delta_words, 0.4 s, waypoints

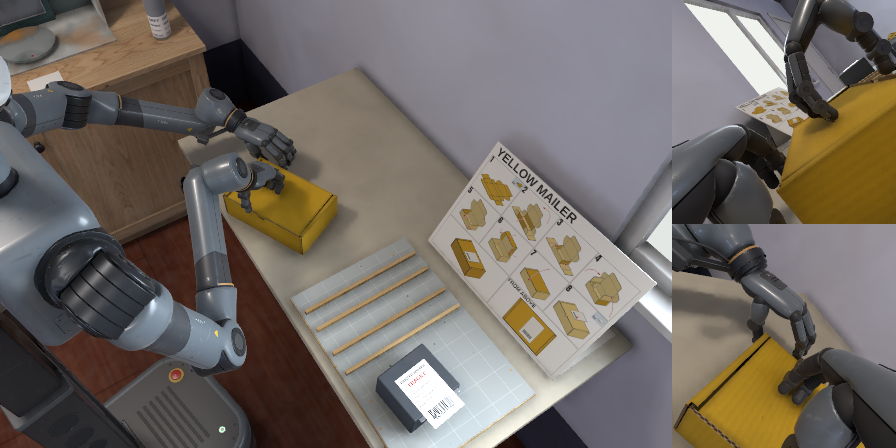R -186 1079 870, -1 100 -1, 48 1 88, 67, tips 17 6 124, 27 89 124, 6 89 124, -16 83 121. L -153 1118 1005, 48 84 -26, -73 55 41, 47, tips 16 -14 123, 26 -78 124, 6 -78 125, -15 -79 121. Base. Camera 2019, 0 81 59, 100 0 0

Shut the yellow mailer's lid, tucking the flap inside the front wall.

R up 27 near 1 tipnear 1 open 1t500500500i500500500m500500502r500500500 L right 1 down 1 away 2 tipaway 0 close 1t500500500i500500500r500500500 B500500500
